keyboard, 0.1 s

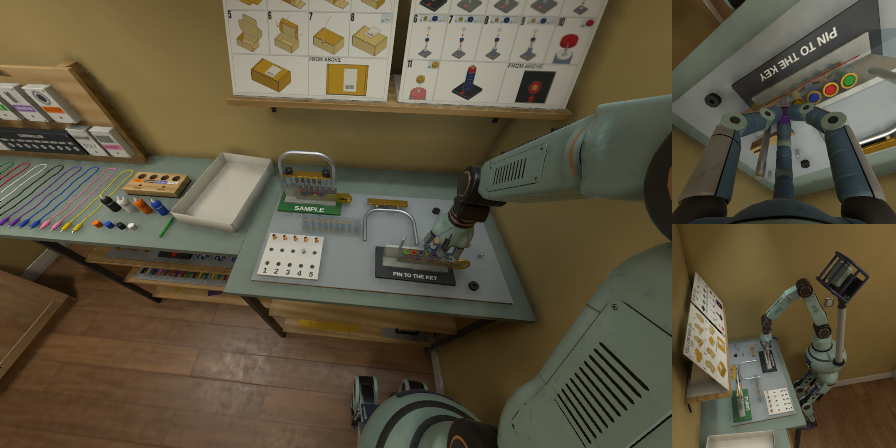R 286 551 318, 1 100 1, -39 0 92, 6, tips 0 -10 146, 11 6 145, -9 5 146. Base. Camera 665, 0 80 60, 100 0 0

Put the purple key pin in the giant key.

> x6 thumb 0 -5 3 index 7 4 3 middle -7 3 4
